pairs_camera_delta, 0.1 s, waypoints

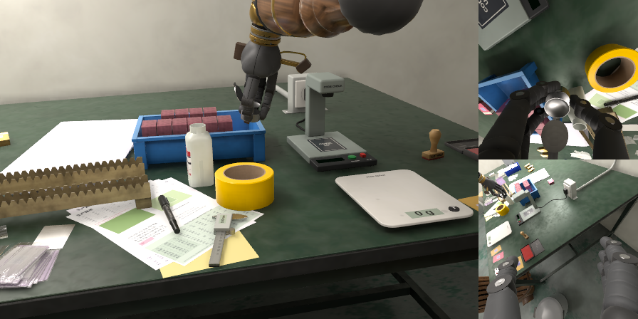R 792 -407 1221, -73 60 33, 28 -17 94, 126, tips 0 -75 145, 23 74 147, 0 74 147, -23 74 147. L 26 -100 1015, -15 85 50, -29 44 -85, 32, tips 0 25 144, 23 -6 145, 0 -25 147, -23 -11 147. Camera 397, -3 -94 -34

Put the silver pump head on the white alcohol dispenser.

R: position x=+0 y=+1 z=+1 | L: position x=-16 y=-12 z=-10 rotation rx=+4.0 ry=-18.8 rz=-10.3 grip=-14 thumb thumb_x=+0 thumb_y=-28 thumb_z=-12 index index_x=+0 index_y=+9 index_z=-4 middle middle_x=+0 middle_y=+18 middle_z=-6 ring ring_x=+0 ring_y=+18 ring_z=-8
